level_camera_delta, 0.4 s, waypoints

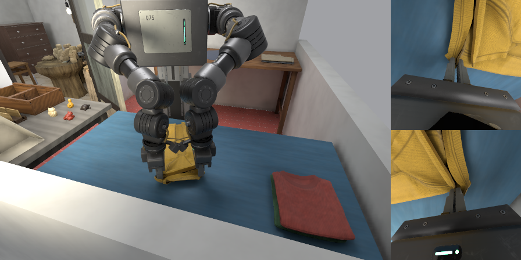R -126 489 484, -1 100 6, 14 6 -99, 2. L 11 487 495, -1 100 5, -13 -5 99, 7. Base. Camera 527, -1 54 84, 100 1 0

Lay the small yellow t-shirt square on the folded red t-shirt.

R487382598478500497499 L489384603479500497501 B500500500
